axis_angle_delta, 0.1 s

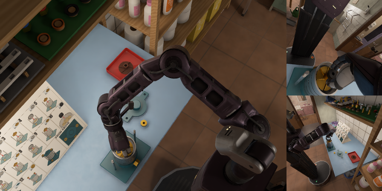R 392 64 165, 0 0 -100, -84 55 0, 30, tips 13 18 104, 20 61 105, 5 60 105, -8 34 55, -18 33 50. Base. Camera 160 277 1305, 24 -33 -91, -81 -59 1

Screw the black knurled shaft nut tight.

position: 0.0 0.0 0.0; rotation: -0.07 0.45 -0.89 0.2; gripper: 2.2; thumb: 0.0 0.4 0.0; index: 0.0 -0.4 0.0; middle: 0.0 -0.4 0.0; ring: 0.0 0.0 0.0; little: 0.1 0.0 -0.1
base: 0.0 0.0 0.0
